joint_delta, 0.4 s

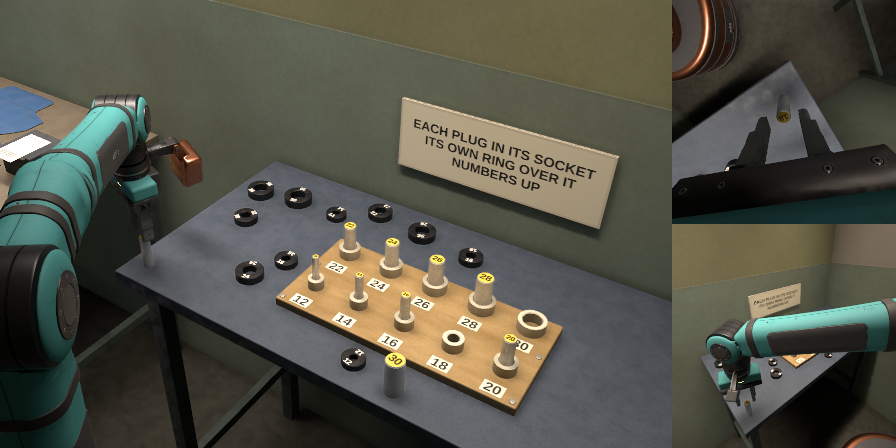R joints -34 -1 104 0 77 58, 542 326 68, 0 0 -100, 40 91 0, 37. Camera -194 -516 830, 71 41 -58, 50 -86 0

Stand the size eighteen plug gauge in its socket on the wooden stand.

R501506532500464496495
